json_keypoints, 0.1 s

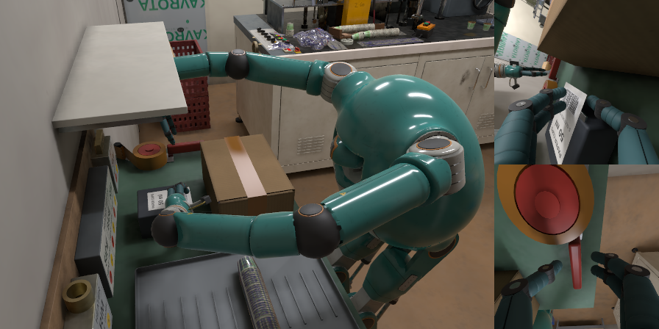R 596 -383 79, -25 0 -97, 0 -100 0, 42, tips 0 -30 145, 12 29 147, -12 29 147. L 588 -21 79, -20 -88 -43, -28 47 -84, 30, tips 0 24 145, 12 -23 146, -12 -23 147. Base. Camera 617 787 727, -20 -81 -56, -97 24 0
{"right": {"points": [626.7, -382.7, 195.0, 596.6, -351.5, 78.9, 596.3, -413.5, 78.9], "thumb": [0.0, -30.0, 145.3], "index": [11.5, 29.2, 146.5], "middle": [-11.5, 29.0, 146.8]}, "left": {"points": [611.9, 84.8, 130.5, 580.6, -9.3, 58.4, 594.6, -32.7, 100.0], "thumb": [0.0, 24.1, 145.4], "index": [11.5, -22.8, 146.3], "middle": [-11.5, -22.8, 146.9]}, "base": [0.0, 0.0, 0.000]}

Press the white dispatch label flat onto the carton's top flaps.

{"right": {"points": [626.6, -382.6, 195.1, 596.6, -351.4, 79.0, 596.3, -413.5, 79.0], "thumb": [0.0, -29.5, 145.3], "index": [11.5, 29.3, 146.5], "middle": [-11.5, 29.1, 146.7]}, "left": {"points": [611.5, 84.6, 130.5, 580.3, -9.5, 58.5, 594.2, -32.8, 100.1], "thumb": [0.0, 23.9, 145.9], "index": [11.5, -23.1, 146.3], "middle": [-11.5, -22.7, 146.9]}, "base": [-0.1, 0.0, 0.000]}
